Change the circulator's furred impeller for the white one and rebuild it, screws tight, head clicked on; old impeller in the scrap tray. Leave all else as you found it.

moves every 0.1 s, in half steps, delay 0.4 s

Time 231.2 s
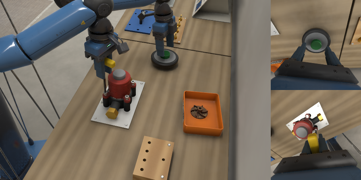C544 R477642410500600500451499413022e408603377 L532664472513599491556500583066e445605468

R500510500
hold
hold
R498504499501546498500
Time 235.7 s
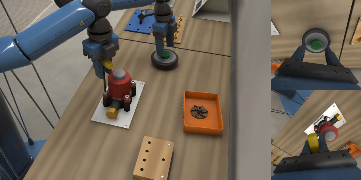C544 R477642411500600500566500575022e407604377 L532664472513599491556500583066e445605468

R501498498500394500500
R500498500500394500500
R500500500500392500500
R500500500500392500500
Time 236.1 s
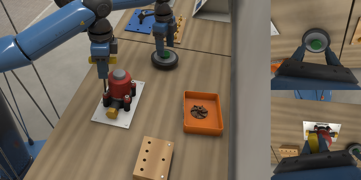C544 R477642411500600500501500600022e407604377 L532664473513599491556500583066e445605468

R500500500500394500500
R500498500500394500500
R500498500500392500500
R500498500500392500500
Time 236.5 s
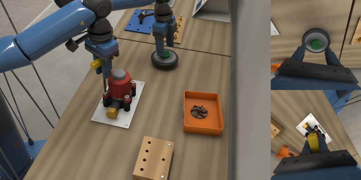C544 R477642410500600500421500562022e407604377 L532664472513599491556500583066e445605468

R500500500500394500500
R502500501500394500500
R502498501500394500500
R500498500500400500500
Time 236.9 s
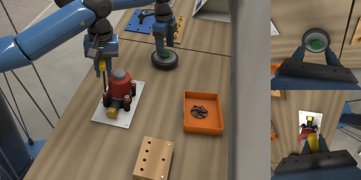C544 R477642410500600500401500485022e407604377 L532664472513599491556500583066e445605468

R500500500500438500500
R500504500
R498510499
R498514499500500500500
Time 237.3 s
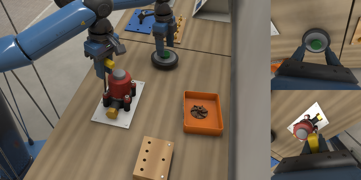C544 R477642411500600500443500418022e408603377 L532664472513599491556500583066e445605468

R500510500
R500504500500500500500
hold
hold
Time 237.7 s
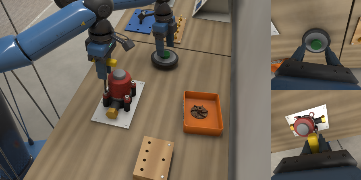C544 R477643411500600500467500406022e407604377 L532664472513599491556500583066e445605468

R500504500500546500500
R501504498500590500500
R499504497500606500500
R498504499500610500500
R498504499498610499500
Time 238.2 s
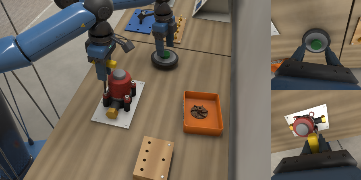C544 R477644411500600500467500405022e407604377 L532664472513599491556500583066e445605468

R498504499498610499500
R500504500500610500500
R500504500500608500500
R500504500500608500500
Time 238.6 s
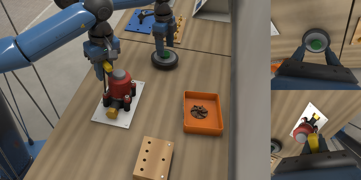C544 R477644410500600500412500452022e407604377 L532664473513599491556500583066e445605468

R500504500500610500500
R500504500500610500500
R500504500500610500500
R500504500500608500500
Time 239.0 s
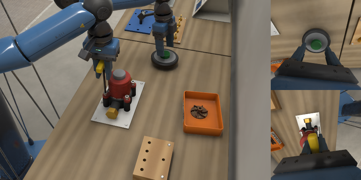C544 R477644410500600500402500522022e407604377 L532664473513599491556500583066e445605468

R500504500500608500500
R500504500498610499500
R500504500498610499500
R500504500500610500500
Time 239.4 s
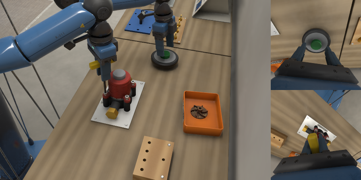C544 R477644411500600500458500591022e407604377 L532664473513599491556500583066e445605468

R500504500500610500500
R500504500500608500500
R500504500500608500500
R500504500500610500500
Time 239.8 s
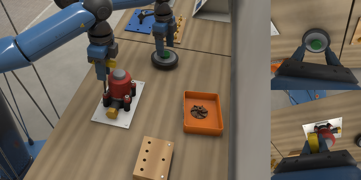C544 R477644411500600500538500593022e407604377 L532664473513599491556500583066e445605468

R500504500498610499500
R502502501500608500500
R501502498500608500500
R501500498500610500500
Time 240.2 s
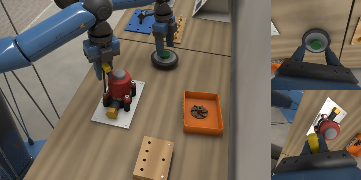C544 R477644411500600500593500536022e407604377 L532664472513599491556500583066e445605468

R501498498500602500500
R500492500500560500500
R500486500498506499500
R500488500498452499500
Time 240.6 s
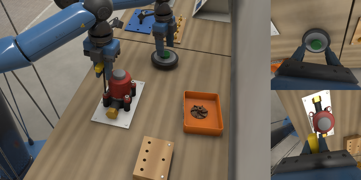C544 R477644411500600500590500456022e407604377 L532664472513599491556500583066e445605468

R499494502500412500500
R497498501499396502500
R498500499499394502500
R500500500502394501500
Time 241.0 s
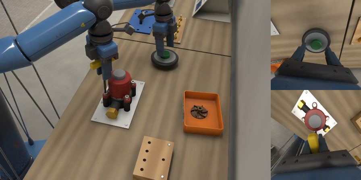C544 R477643411500600500563500422022e407604377 L532664472513599491556500583066e445605468

R500500500502394501500
R498500499500394500500
R498500499500394500500
R498498499500394500500
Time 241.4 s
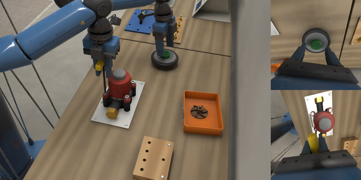C544 R477642411500600499599500484022e407604377 L532664472513599491556500583066e445605468

R498498499500394500500
R498500499500392500500
R500500500500392500500
R500498500500394500500
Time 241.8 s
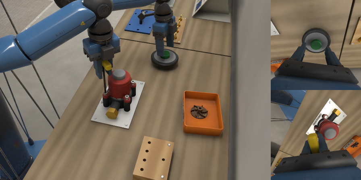C544 R477643411500600500580500560022e407604377 L532664472513599491556500583066e445605468

R500498500500394500500
R500498500500394500500
R499500497500394500500
R501500498500392500500
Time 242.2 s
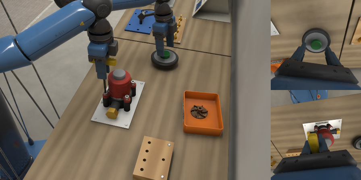C544 R477643411500600500511500599022e407604377 L532664472513599491556500583066e445605468

R500498500500392500500
R500498500500394500500
R500500500500394500500
R500500500500394500500
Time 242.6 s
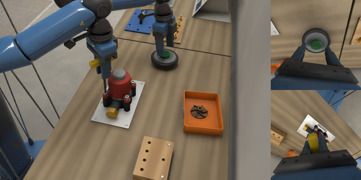C544 R477642410500600500436500577022e407604377 L532664473513599491556500583066e445605468

R502498501500394500500
R502498501500392500500
R500500500500394500500
R500500500500394500500
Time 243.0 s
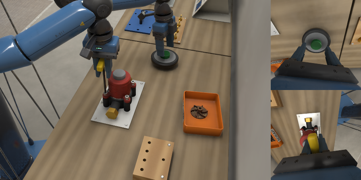C544 R477642410500600500401500516022e407604377 L532664472513599491556500583066e445605468

R500500500500400500500
R500500500500438500500
R498502499500478500500
R498508499
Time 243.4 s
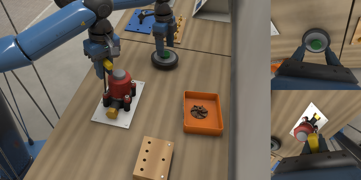C544 R477642410500600500427500431022e407604377 L532664472513599491556500583066e445605468

R500514500
R500510500
R500504500
hold
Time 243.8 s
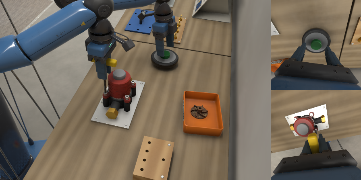C544 R477643410500600500468500405022e407604377 L532664472513599491556500583066e445605468

hold
R500504500500546500500
R499504497500592500500
R499504497500608500500
R498504499500608500500
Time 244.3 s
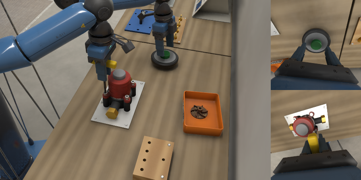C544 R477644411500600500468500405022e407604377 L532664473513599491556500583066e445605468

R498504499498608499500
R500504500498610499500
R500504500500610500500
R500504500500608500500
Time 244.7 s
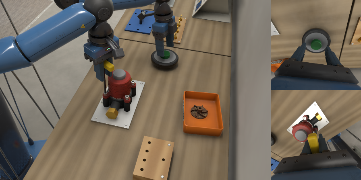C544 R477644410500600500431500428022e407604377 L532664473513599491556500583066e445605468

R500504500500608500500
R500504500500610500500
R500504500500610500500
R500504500500608500500
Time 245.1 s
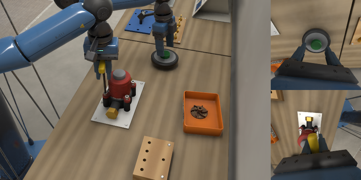C544 R477644410500600500401500512022e407604377 L532664473513599491556500583066e445605468

R500504500500610500500
R500504500500610500500
R500504500500608500500
R500504500498608499500
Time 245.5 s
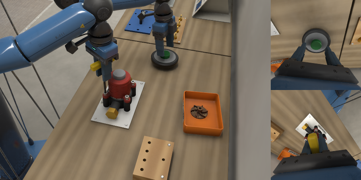C544 R477644411500600500441500580022e407604377 L532664472513599491556500583066e445605468

R500504500498610499500
R500504500500610500500
R500504500500610500500
R500504500500610500500
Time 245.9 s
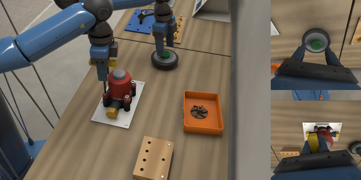C544 R477644411500600500518500598022e407604377 L532664473513599491556500583066e445605468

R500504500500608500500
R501504498500608500500
R501502498500610500500
R501502498497610501500
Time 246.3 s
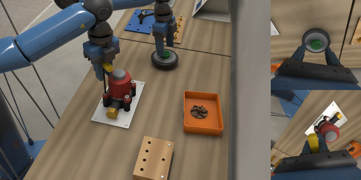C544 R477644411500600500578500562022e407604377 L532664473513599491556500583066e445605468

R501500498497610501500
R501498498500600500500
R500492500500560500500
R500486500498508499500
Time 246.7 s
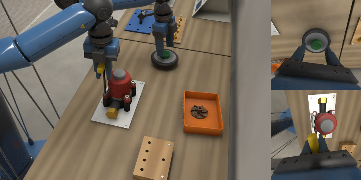C544 R477645411500600501597500475022e407604377 L532664473513599491556500583066e445605468

R500488500498452499500
R497496501500412500500
R497498501500396500500
R500500500500394500500
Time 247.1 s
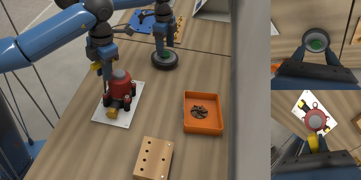C544 R477644411500600501562501422022e407604377 L532664473513599491556500583066e445605468

R500500500500394500500
R498498499500394500500
R498498499499394502500
R498500499499394502500
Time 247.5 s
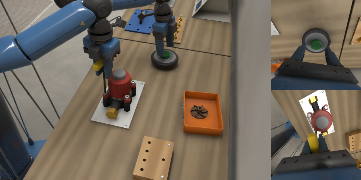C544 R477643411500600500589500455022e407604377 L532664472513599491556500583066e445605468

R498500499502394501500
R498500499502394501500
R500498500500394500500
R500498500500392500500
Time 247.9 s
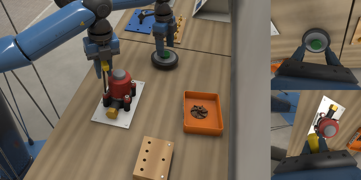C544 R477643411500600499590500543022e407604377 L532664472513599491556500583066e445605468

R500498500500392500500
R498500499500394500500
R498500499500394500500
R501500498500394500500
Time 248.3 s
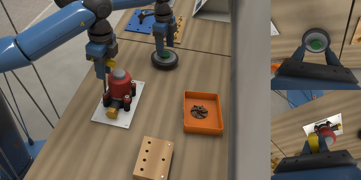C544 R477643411500600500541500591022e407604377 L532664472513599491556500583066e445605468

R501498498500392500500
R500498500500392500500
R500498500500394500500
R500500500500394500500
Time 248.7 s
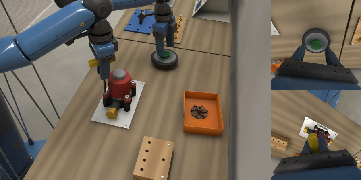C544 R477643410500600500452500588022e407604377 L532664473513599491556500583066e445605468

R502500501500394500500
R502500501500394500500
R500498500500392500500
R500498500500392500500
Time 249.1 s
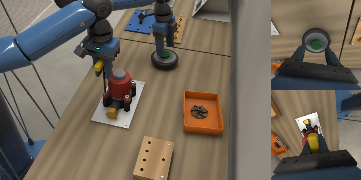C544 R477643410500600500403500526022e407604377 L532664472513599491556500583066e445605468

R500500500500394500500
R500500500500402500500
R500500500500438500500
R500502500
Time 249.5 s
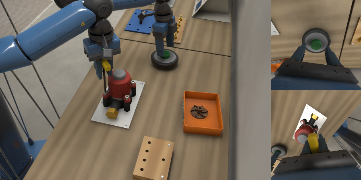C544 R477643410500600500415500447022e407604377 L532664472513599491556500583066e445605468

R500508500
R498514499500500500500
R498510499
R500504500500500500500
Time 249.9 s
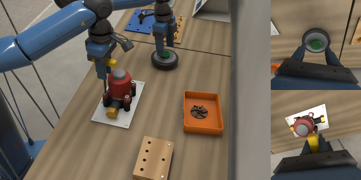C544 R477643410500600500466500406022e407604377 L532664472513599491556500583066e445605468

hold
hold
R500504500500544500500
R500504500500588500500
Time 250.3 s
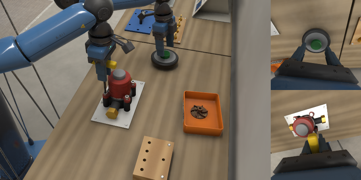C544 R477645411500600500467500405022e407604377 L532664473513599491556500583066e445605468

R498504499500604500500
R498504499500604500500
R498504499500604500500
R500504500500606500500
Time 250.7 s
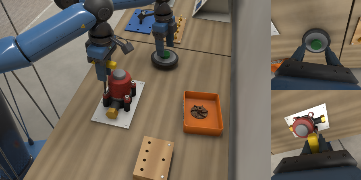C544 R477645410500600500456500410022e407604377 L532664472513599491556500583066e445605468

R500504500500606500500
R500504500500606500500
R500504500500606500500
R500504500500604500500
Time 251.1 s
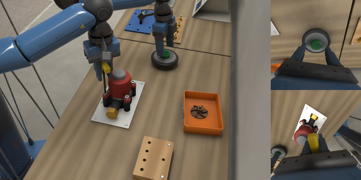C544 R477645410500600500405500467022e407604377 L532664472513599491556500583066e445605468

R500504500500604500500
R500504500500606500500
R500504500498606499500
R500504500498606499500
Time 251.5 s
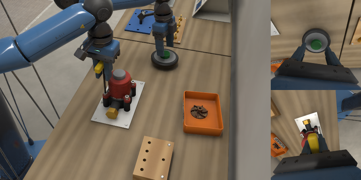C544 R477645410500600500407500536022e407604377 L532664473513599491556500583066e445605468

R500504500500604500500
R500504500500604500500
R500504500500606500500
R500504500498606499500
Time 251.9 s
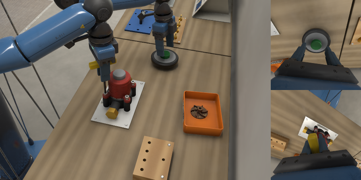C544 R477645411500600500469500595022e407604377 L532664473513599491556500583066e445605468

R500504500498604499500
R502504501500604500500
R503504499500606500500
R501504498500606500500
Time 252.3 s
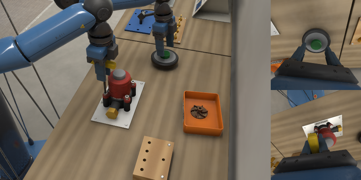C544 R477645411500600500536500593022e407604377 L532664473513599491556500583066e445605468

R501504498498606499500
R501504498498606499500
R501504498498606499500
R501504498500598500500
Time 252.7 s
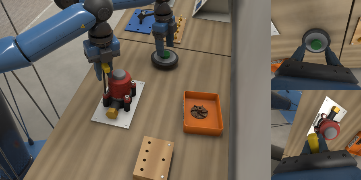C544 R477645411500600500591500540022e407604377 L532664472513599491556500583066e445605468

R501504498500562500500
hold
hold
hold
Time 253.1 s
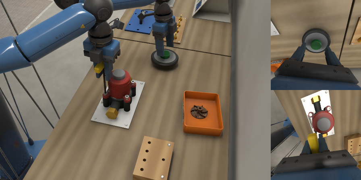C544 R477645411500600500589500454022e407604377 L532664473513599491556500583066e445605468

R500502500497492501500
R500498500499486502500
R501492498500490500500
R501484498500488500500
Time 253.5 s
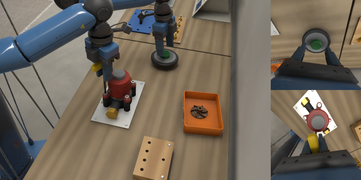C544 R477645411500600501573500432022e407604377 L532664472513599491556500583066e445605468

R500476500500452500500
R499474497500410500500
R503484490500392500500
R511494481500388500500
